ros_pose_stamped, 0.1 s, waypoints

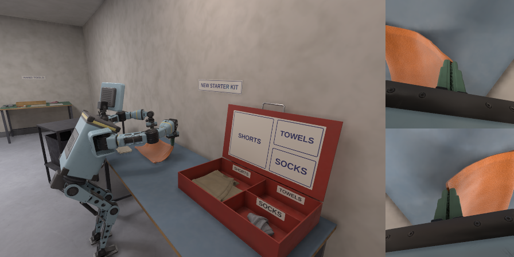R 644 -222 958, 1 8 -100, -100 -1 -1, 2. L 648 218 958, 2 -10 -99, 100 -1 2, 2. Base. Camera -195 -1688 1561, 57 78 -26, 81 -59 1
right_pose: {position: {x: 0.6444, y: -0.2224, z: 0.9584}, orientation: {x: -0.709, y: 0.704, z: 0.024, w: 0.034}}
right_gripper: {position: 0.0024}
left_pose: {position: {x: 0.6478, y: 0.2183, z: 0.9577}, orientation: {x: 0.711, y: 0.701, z: -0.027, w: 0.042}}
left_gripper: {position: 0.0024}
base: {forward: 0.0000, left: 0.0000, turn_left: 0.000}

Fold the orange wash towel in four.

right_pose: {position: {x: 0.6621, y: -0.2228, z: 0.9435}, orientation: {x: -0.708, y: 0.705, z: 0.025, w: 0.032}}
right_gripper: {position: 0.0000}
left_pose: {position: {x: 0.6657, y: 0.2179, z: 0.9414}, orientation: {x: 0.711, y: 0.701, z: -0.027, w: 0.038}}
left_gripper: {position: 0.0000}
base: {forward: -0.0002, left: 0.0000, turn_left: 0.000}
